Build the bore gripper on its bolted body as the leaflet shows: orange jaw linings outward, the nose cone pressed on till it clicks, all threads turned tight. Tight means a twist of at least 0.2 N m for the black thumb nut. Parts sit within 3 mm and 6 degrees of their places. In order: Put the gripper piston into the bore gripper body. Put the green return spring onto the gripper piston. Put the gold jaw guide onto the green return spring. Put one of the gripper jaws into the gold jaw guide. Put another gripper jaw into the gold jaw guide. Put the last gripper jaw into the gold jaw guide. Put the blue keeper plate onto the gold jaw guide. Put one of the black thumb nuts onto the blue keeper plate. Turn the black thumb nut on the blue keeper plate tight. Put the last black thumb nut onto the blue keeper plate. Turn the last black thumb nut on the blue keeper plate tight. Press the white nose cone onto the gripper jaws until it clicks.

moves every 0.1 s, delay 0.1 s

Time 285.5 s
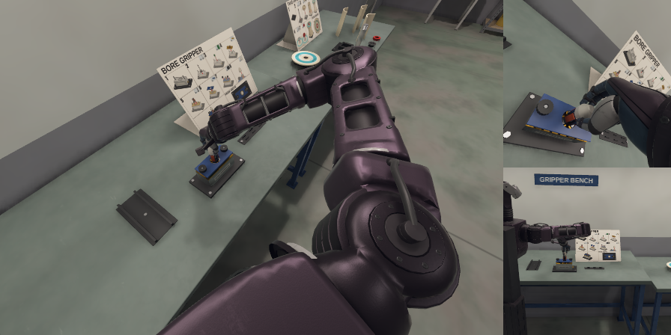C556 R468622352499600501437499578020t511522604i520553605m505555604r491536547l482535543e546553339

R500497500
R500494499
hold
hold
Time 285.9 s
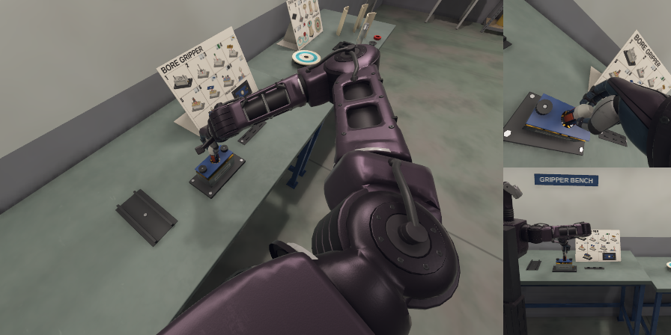C556 R469621351500600500437500578020t511522604i521554605m505555605r491536547l482535543e547552337

R499498498
R499500498t504526491i498488496m500487495
R500500498t501509498i499496499m500495499
R500500499t500499500i500501500m500501500
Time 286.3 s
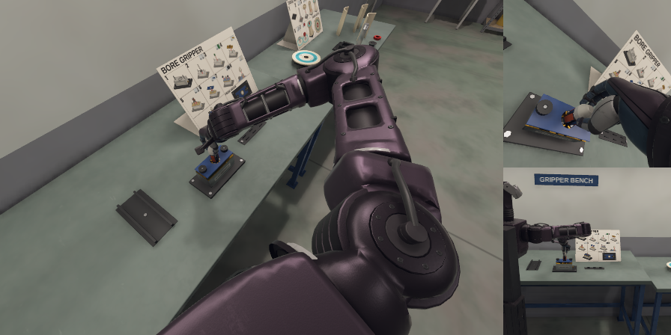C556 R468621351500600500437500578020t511521604i521554605m505555605r491536547l482535543e546553337

Rt500497500i500503500m500503500
Rt500496500i500505500m500505500
Rt501493500i500510500m500509500r500498502l500500502
Ri499507500m500506500r500498503l500499502
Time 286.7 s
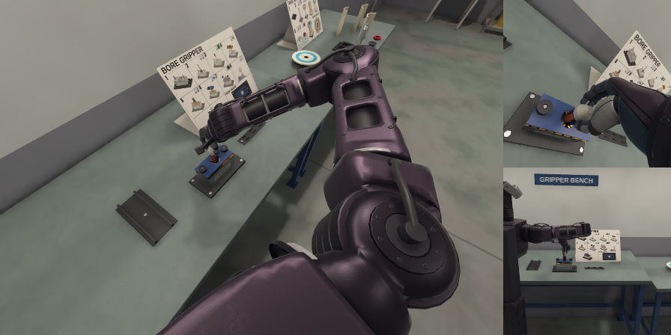C556 R469621351500600500437500578029t511517604i521558605m505559605r491536547l482535543e547553338

Rt501498500r500498506l501498505
Rt501501500l500499503
Rl500500502
Rm501500500r500500502l500500501
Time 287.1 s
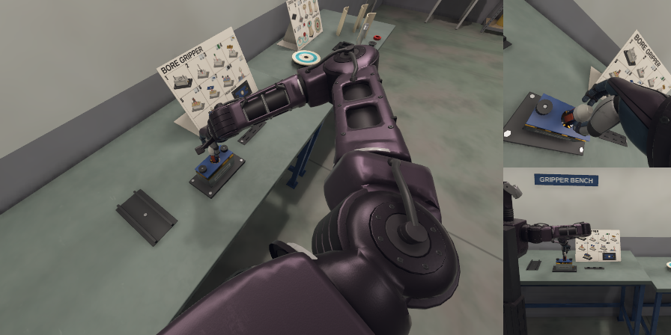C556 R469622351500600500437500578037t512514604i520564605m505564605r491534553l482533547e547553338

Rl501500501
Rr500500502l501500501
R500498498l500500501
R500486498l500500501
R500473498499500501500l500500501
R503467495496500505500e516482495
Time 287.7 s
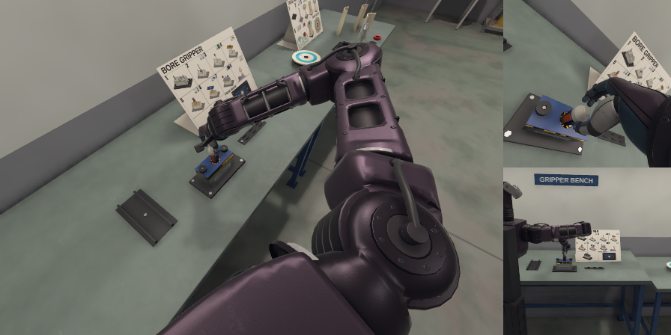C556 R469618351500600500437500578037t513514604i520564605m506564605r491534555l482533549e547552337

R509468489492500510500e530487490
R517474479487500516500e547499483
R523479472484500520500e554508477
R522483472485500518500
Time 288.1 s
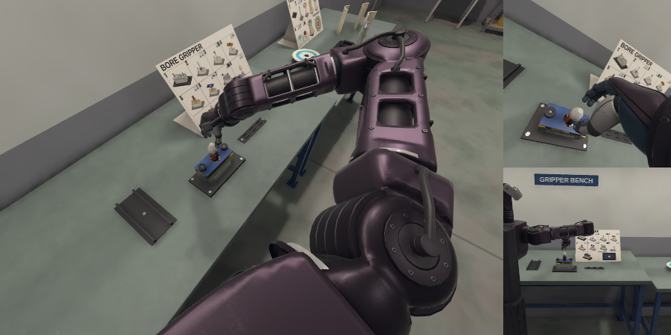C556 R473604345483598486437500578037t513514604i520564605m506564605r491534556l482533549e559545333

R517488476489500514500
R508494486494500507500
R502498495497500502500
hold
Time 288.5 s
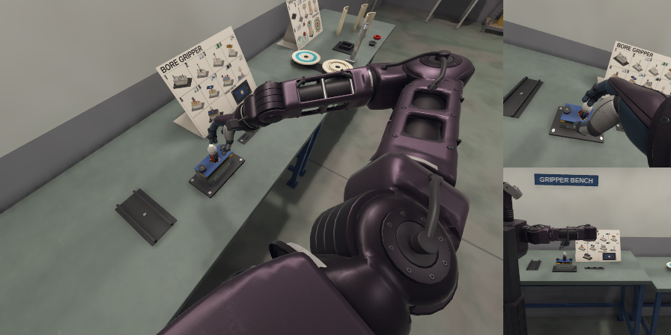C556 R478600337467591474438500578037t513514604i520564605m506564605r491534556l482533549e574550326

hold
hold
hold
hold
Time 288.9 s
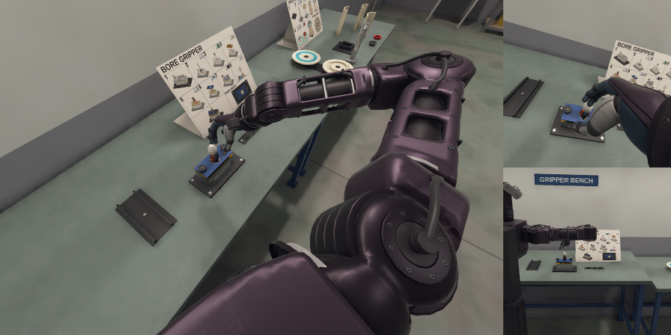C556 R479601337467591473438500578037t513514604i520564605m506564605r491534556l482533549e574550325

hold
hold
hold
hold
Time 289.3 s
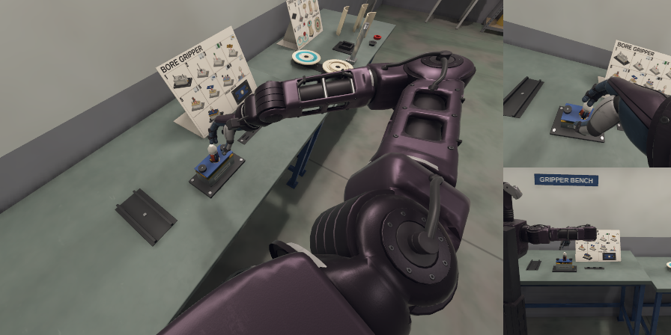C556 R479601337467591473438500578037t513514604i520564605m506564605r491534556l482533549e574550325

hold
hold
hold
hold
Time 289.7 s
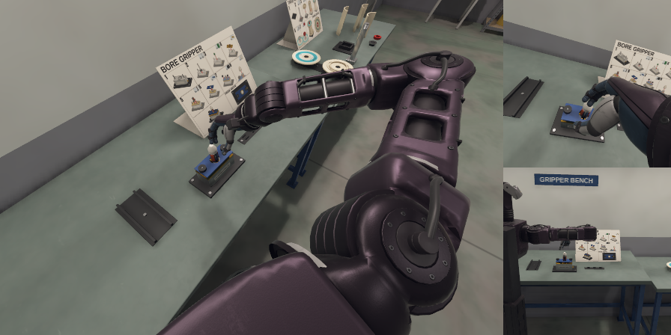C556 R479601337467591473438500578037t513514604i520564605m506564605r491534556l482533549e574550325

done
